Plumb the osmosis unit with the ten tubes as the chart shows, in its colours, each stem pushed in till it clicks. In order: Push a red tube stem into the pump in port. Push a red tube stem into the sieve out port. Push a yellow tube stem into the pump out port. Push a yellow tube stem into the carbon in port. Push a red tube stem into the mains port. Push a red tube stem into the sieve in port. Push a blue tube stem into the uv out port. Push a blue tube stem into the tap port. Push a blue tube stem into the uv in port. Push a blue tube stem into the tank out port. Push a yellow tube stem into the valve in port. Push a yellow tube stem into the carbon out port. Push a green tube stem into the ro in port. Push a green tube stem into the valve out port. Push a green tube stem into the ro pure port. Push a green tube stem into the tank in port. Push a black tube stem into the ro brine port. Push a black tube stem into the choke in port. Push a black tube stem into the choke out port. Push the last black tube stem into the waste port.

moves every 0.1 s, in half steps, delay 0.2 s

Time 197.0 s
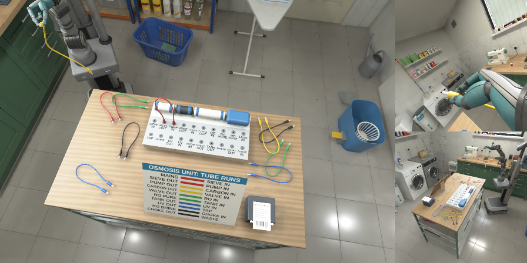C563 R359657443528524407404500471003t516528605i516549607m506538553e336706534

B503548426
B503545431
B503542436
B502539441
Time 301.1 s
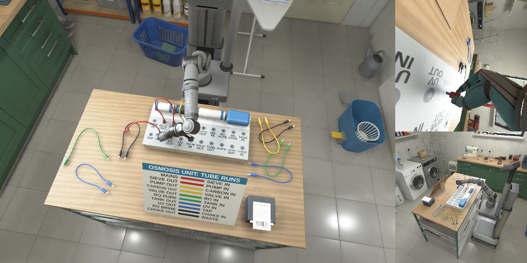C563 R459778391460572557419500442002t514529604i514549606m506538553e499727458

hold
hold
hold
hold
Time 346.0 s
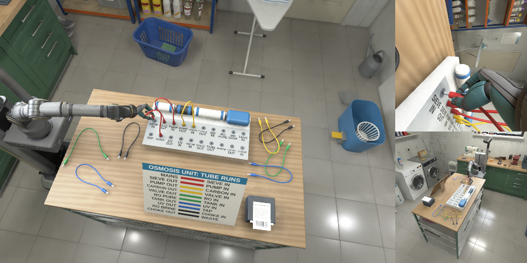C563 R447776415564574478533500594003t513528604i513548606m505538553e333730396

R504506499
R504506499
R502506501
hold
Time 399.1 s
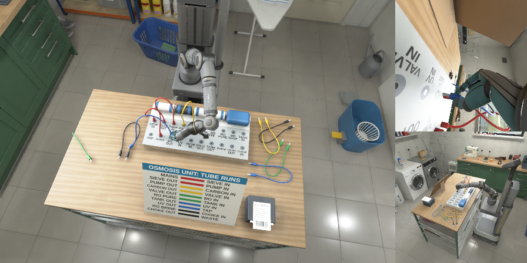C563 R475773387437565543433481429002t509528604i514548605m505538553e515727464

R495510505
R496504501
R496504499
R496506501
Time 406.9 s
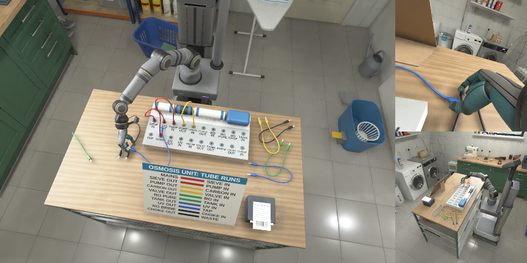C563 R422790375540589478451500413017t513519604i513561605m505537563e461731470

R498518499
R498510501
hold
hold
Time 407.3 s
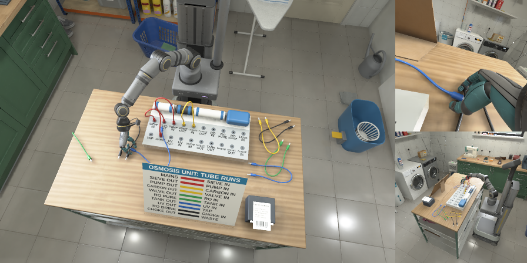C563 R422794375540589478451500413017t513519604i513561605m505537563e460732470

Rt499499500
Ri499499500
hold
Rt500504500i500494500
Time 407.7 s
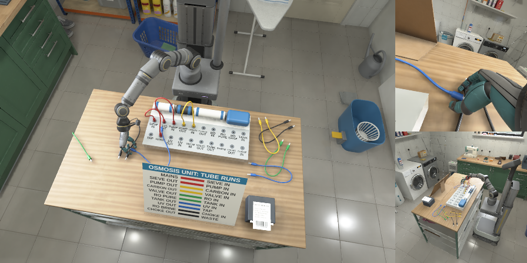C563 R422794375540589478451500413017t513519604i513561605m505537563e460732470

hold
Rt500504500i500494500
Rt499504500i500494500
Rt499504500i500494499
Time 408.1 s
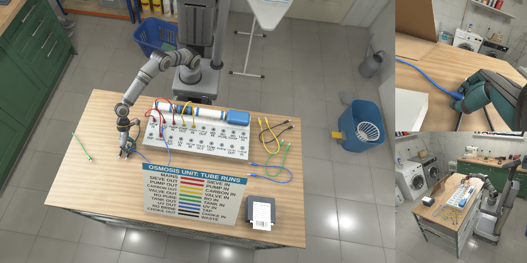C563 R422794375540589477451500413011t513522604i513556606m505537563e460732470

Ri501493499
Rt500504500i501494500
Rt500504500
Rt500504499i500496499m500500499
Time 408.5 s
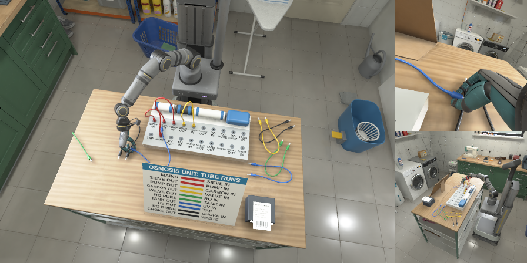C563 R422794376540589478451500413005t513525605i513550606m505537563e460732470

R501502498t501513496i502488495m500500497
Rt502521492i504481490
Rt502522491i504480490m500500497
Rt502523491i504480490m500500497
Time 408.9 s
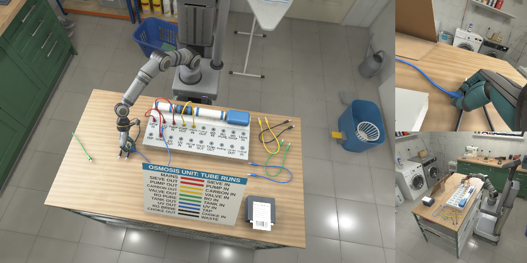C563 R422794376540589478451500413003t513527604i513547605m505537560e460732470

hold
Rt502520493i504482492m500500497
Rt502522491i504480490
Rm500500498
Rm500500498
R503490497497500495500m500500498
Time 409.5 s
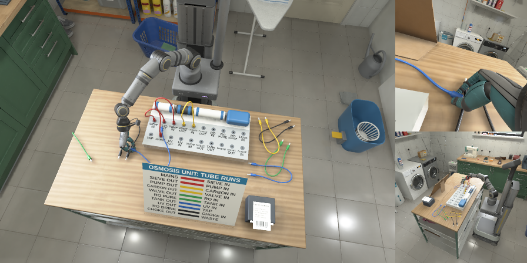C563 R422794375540589478451500413002t513528604i514547605m505537556e460732470

R506470493491502487500t501519493i503482492m500500498
R512442487484504475500t501517494i503484493m500500498
R518416480475506462500t501510497i501490497m500501498
R529400471474512459500
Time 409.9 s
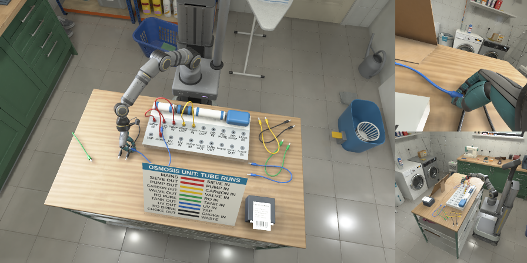C563 R423789374546585474450500413002t512528604i516548605m505537554e459732471

R538392463478522467500t503511497i500489496
R548392455485530479500t503510497i501489496
R556394449489536487500t502510497
R556396447490538491500
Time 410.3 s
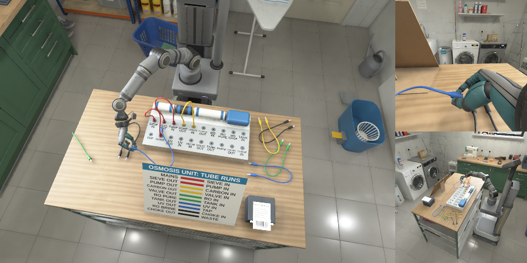C563 R430771368558570457441500419003t513527604i514548606m506538552e462728473

R554394449490540491500
R545390459490540493500
R535382471490540493500
R523376486489542495500
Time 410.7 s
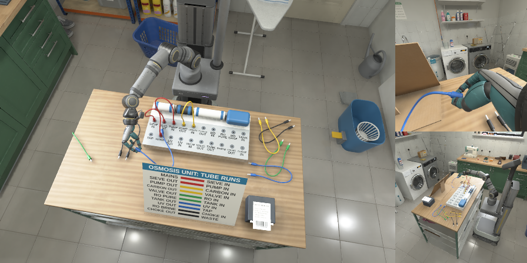C563 R439752359550564441423500436003t512528604i514548606m506538552e473720473

R511372499489542495500
R501372513489544495500t503512496i502487495
R492372521489542495500t503510497i501489496
R489374524488542497500t503512496i502487495
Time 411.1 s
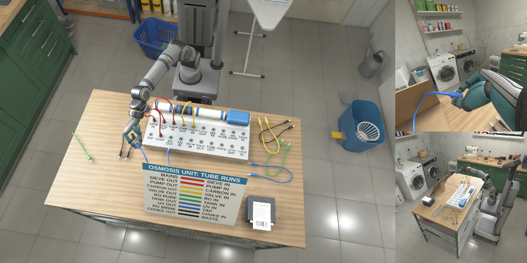C563 R441730357535558426410499457003t512528604i514548606m506538552e484716473

R487378523488542497500t502514496i502485494
R488390521490538497500t501512496i502489495
R491410516493532496500t500509497i501492497
R493440510494522498500t498497501i499504502m500498510
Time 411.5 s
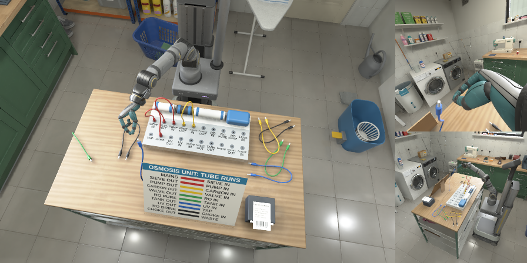C563 R439708361516552416402499481000t514533603i514541603m506538552e489717472

R495470505t499499502i500502502
R498490501498504499500t499500501i500500501
Rt500503501i500498500
Rt500504500
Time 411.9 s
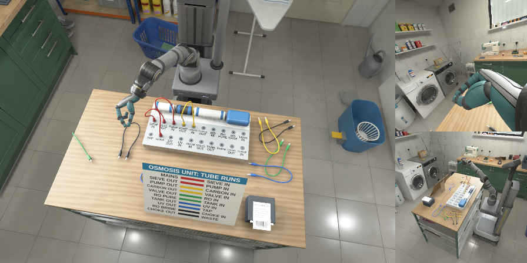C563 R438700362508550414400500490000t513532604i514544605m506536561e487720468

hold
Rt501509496i502490496m500500499
Rt501509496m500500497
Rt500503499i500495499 B500496500
Ri500496499m500500497 B500487500
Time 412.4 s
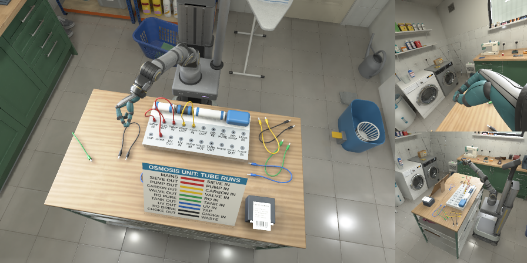C563 R438700362508550414400500490000t513535604i515543605m506536561e487720468

Rm500500498 B500474500
Rm500500498 B501460500
B501448500
B501439500
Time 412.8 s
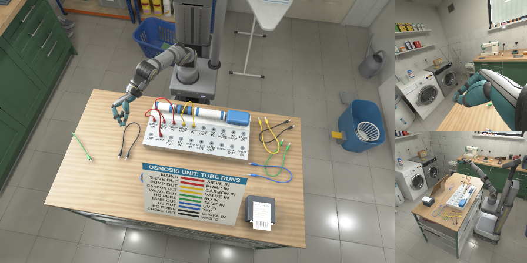C563 R430700364508550414400500490000t512533605i514543605m506536558e478720469

B501434499
B501431499
B501432500
B501435500
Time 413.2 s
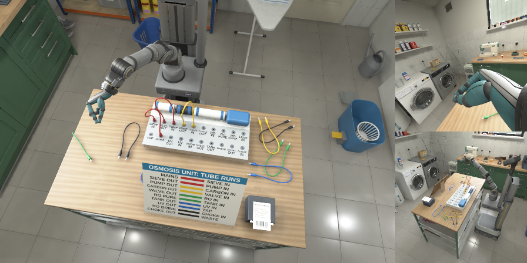C563 R404700367508550414400500490000t512533605i514542605m506536557e453720473

B501442500
B501451500
Ri501497499 B501463500
B500476500
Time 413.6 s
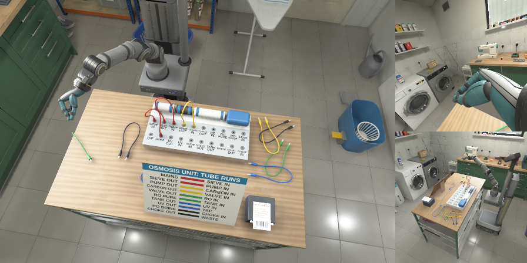C563 R380700370508550414400500490000t512533605i514542605m506536557e430720476

hold
hold
Rt500503498
hold
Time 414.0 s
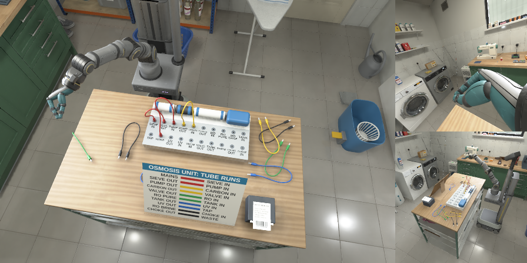C563 R374700371508550414400500490000t512534605i515543605m506536557e424720477

hold
hold
R502502499502498501500
R514514496506492502500t500501500i500499500m500500501
R528532489512482501500t500494501i499508501m500500503
